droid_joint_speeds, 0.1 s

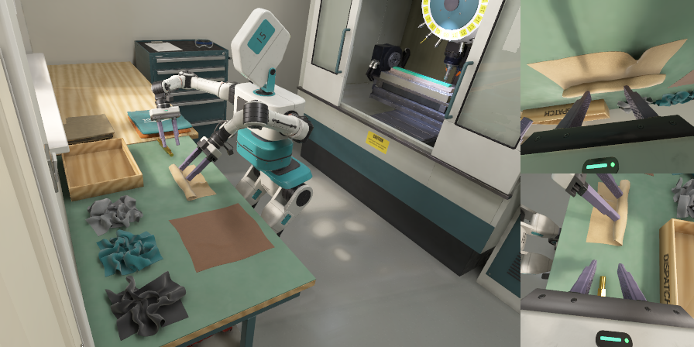R joints 93 64 -84 108 -67 74 -41, 442 -187 81, 5 50 -87, 99 -10 0, 50. L joints 117 12 -120 128 49 -74 121, 470 23 45, 74 -8 -67, 11 99 0, 79. Torso joints 228. Base. Camera 1026 1214 837, -54 -67 -51, -81 59 8

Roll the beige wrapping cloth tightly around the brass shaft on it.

[0.00, 0.00, 0.00, 0.00, 0.00, 0.00, 0.00, 0.61, 0.05, 0.05, 0.04, -0.07, 0.08, 0.06, -0.13, 0.38, 0.000, 0.000, 0.000, 0.00]
